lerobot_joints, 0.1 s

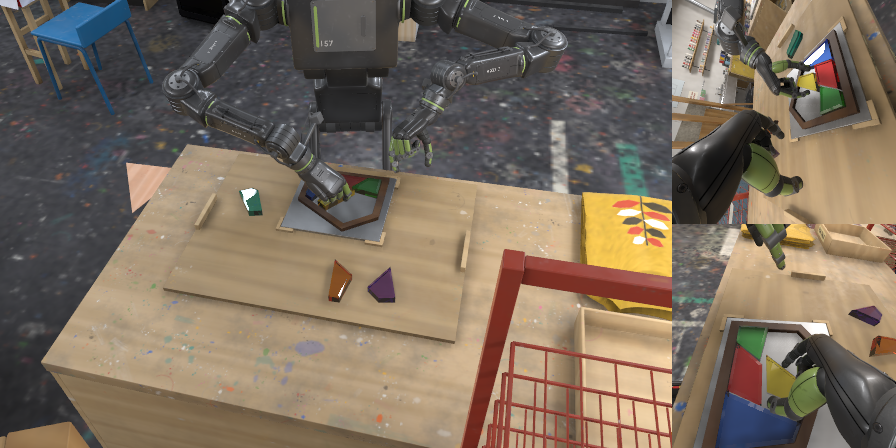R joints 70 36 -88 98 90 -52 11, 412 -25 47, -41 10 -91, 57 81 -16, 33, tips 14 13 124, 15 77 125, 6 45 62, -10 43 56, -22 41 51. L joints 60 64 -66 131 62 -54 -16, 424 163 144, 43 12 -90, -26 97 0, 42, tips 15 -8 125, 15 -86 125, 6 -44 74, -10 -40 66, -21 -39 59. Torso joints 453. Base. Camera 1580 54 1111, -70 -5 -71, -3 100 -4
{"right_j1.pos": 69.5, "right_j2.pos": 35.8, "right_j3.pos": -87.5, "right_j4.pos": 98.1, "right_j5.pos": 89.9, "right_j6.pos": -52.2, "right_j7.pos": 10.6, "right_grip.pos": 34, "right_thumb_x.pos": 14.5, "right_thumb_y.pos": 13.2, "right_thumb_z.pos": 124.3, "right_index_x.pos": 14.9, "right_index_y.pos": 76.5, "right_index_z.pos": 125.2, "right_middle_x.pos": 6.3, "right_middle_y.pos": 45.2, "right_middle_z.pos": 62.4, "right_ring_x.pos": -10.3, "right_ring_y.pos": 42.8, "right_ring_z.pos": 56.2, "right_little_x.pos": -21.9, "right_little_y.pos": 41.5, "right_little_z.pos": 51.4, "left_j1.pos": 60.2, "left_j2.pos": 64.4, "left_j3.pos": -66.1, "left_j4.pos": 131.1, "left_j5.pos": 62.1, "left_j6.pos": -54.1, "left_j7.pos": -15.7, "left_grip.pos": 44, "left_thumb_x.pos": 14.7, "left_thumb_y.pos": -7.6, "left_thumb_z.pos": 124.6, "left_index_x.pos": 14.7, "left_index_y.pos": -86.3, "left_index_z.pos": 125.2, "left_middle_x.pos": 6.4, "left_middle_y.pos": -43.5, "left_middle_z.pos": 73.9, "left_ring_x.pos": -9.8, "left_ring_y.pos": -40.0, "left_ring_z.pos": 66.0, "left_little_x.pos": -21.1, "left_little_y.pos": -39.4, "left_little_z.pos": 59.1, "t1.pos": 452.8, "forward.pos": 0.0, "left.pos": 0.0, "turn_left.pos": 0.0}

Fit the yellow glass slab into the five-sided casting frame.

{"right_j1.pos": 72.4, "right_j2.pos": 33.0, "right_j3.pos": -88.8, "right_j4.pos": 95.8, "right_j5.pos": 91.2, "right_j6.pos": -58.9, "right_j7.pos": 13.8, "right_grip.pos": 33, "right_thumb_x.pos": 14.6, "right_thumb_y.pos": 14.2, "right_thumb_z.pos": 124.3, "right_index_x.pos": 15.0, "right_index_y.pos": 78.0, "right_index_z.pos": 125.2, "right_middle_x.pos": 6.3, "right_middle_y.pos": 44.1, "right_middle_z.pos": 70.1, "right_ring_x.pos": -10.3, "right_ring_y.pos": 41.2, "right_ring_z.pos": 60.3, "right_little_x.pos": -21.5, "right_little_y.pos": 40.5, "right_little_z.pos": 54.4, "left_j1.pos": 60.2, "left_j2.pos": 64.4, "left_j3.pos": -66.1, "left_j4.pos": 131.2, "left_j5.pos": 62.0, "left_j6.pos": -54.1, "left_j7.pos": -15.6, "left_grip.pos": 44, "left_thumb_x.pos": 14.7, "left_thumb_y.pos": -7.3, "left_thumb_z.pos": 124.6, "left_index_x.pos": 14.7, "left_index_y.pos": -86.5, "left_index_z.pos": 125.3, "left_middle_x.pos": 6.4, "left_middle_y.pos": -43.8, "left_middle_z.pos": 73.3, "left_ring_x.pos": -9.9, "left_ring_y.pos": -40.0, "left_ring_z.pos": 65.7, "left_little_x.pos": -21.4, "left_little_y.pos": -39.5, "left_little_z.pos": 58.6, "t1.pos": 452.8, "forward.pos": 0.0, "left.pos": 0.3, "turn_left.pos": 0.0}
